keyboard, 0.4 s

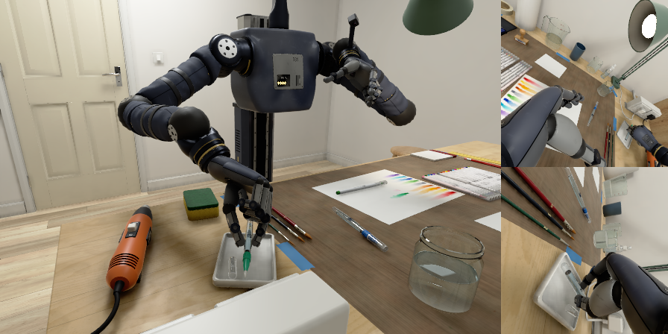R -2 254 411, 1 80 -60, 100 -5 -4, 3, tips 15 33 124, 16 58 126, 6 44 67, -10 42 59, -22 40 54. L 248 34 760, -62 42 -67, -78 -26 56, 96, tips 15 12 123, 21 -106 124, 4 -106 125, -13 -107 122, -28 -104 102. Camera 1043, 0 31 95, 100 0 0

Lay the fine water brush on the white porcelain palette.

R> f13 x3
